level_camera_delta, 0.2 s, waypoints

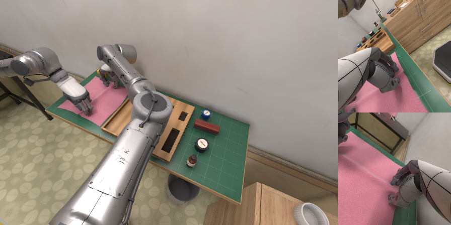R -250 559 602, -1 100 0, -90 -1 44, 29, tips 15 29 132, 25 69 134, 7 79 133, -11 44 68. L -333 558 431, 3 100 -1, -90 3 44, 14, tips 17 -40 131, 25 -75 135, 6 -66 133, -11 -44 64. Base. Camera 574, 7 78 62, 100 -9 0

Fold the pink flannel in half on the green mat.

R499500501500500500482t500513497i500494499m500494499r500500498 L499501501500500500511t498509504i501497501m500498503r500501508 B500500500
